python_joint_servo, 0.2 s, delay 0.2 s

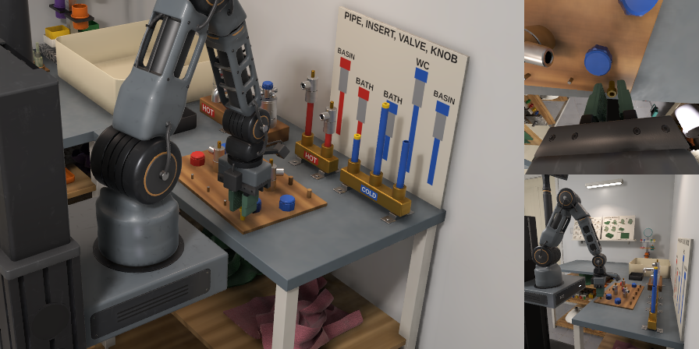R joints -14 20 140 0 19 -1, 345 71 803, 1 0 -100, 26 -97 0, 20. Torso joints 450. Base. Camera -546 -1057 1667, 56 67 -48, 79 -62 5
arm.servo_j([-0.244, 0.357, 2.436, 0.008, 0.340, -0.025])
arm.gripper.move(0.020)
torso.move(0.450)
base.move(0.000, 0.000, 0.000)

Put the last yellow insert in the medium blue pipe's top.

arm.servo_j([-0.244, 0.342, 2.438, 0.007, 0.353, -0.024])
arm.gripper.move(0.009)
